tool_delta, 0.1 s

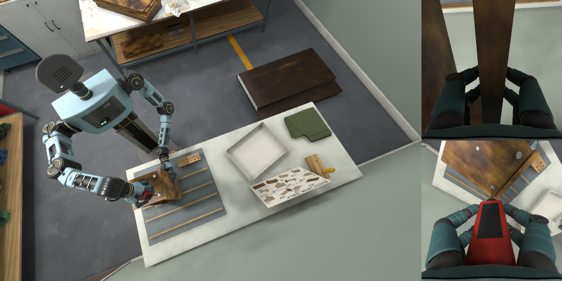R -337 831 28, 19 98 -8, 53 -3 85, 35, tips 19 -27 129, 19 24 129, -19 25 130, -19 -24 130. L -317 1142 121, 33 0 -94, 94 -5 33, 9, tips 19 12 130, 19 -12 131, -19 -13 131, -19 12 131. Base. Camera 1335, -4 94 34, 100 4 0

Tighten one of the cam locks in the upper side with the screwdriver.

R501500504500500500485t500531486i500455470m499456473r501544472 L500500499500500500491t500468478i500545458m500545460r500453457
